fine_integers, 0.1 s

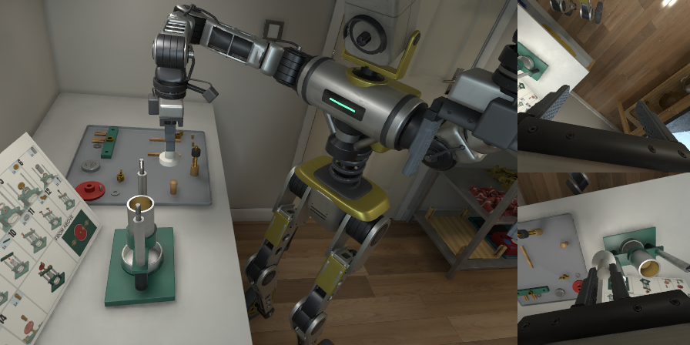R 436 -214 297, -1 0 -100, 48 87 -1, 21. L 415 342 535, 0 0 -100, 0 100 0, 110. Base. Camera 813 385 739, -62 -53 -57, -72 67 17
43554,-21441,29734,-7848,-30332,109,2067,41527,34205,53497,-23,31404,16,11000,0,0,0

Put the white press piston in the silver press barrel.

47840,-19064,33742,-6472,-30746,78,1575,41523,34217,53489,-23,31408,0,11000,21,-2,-1
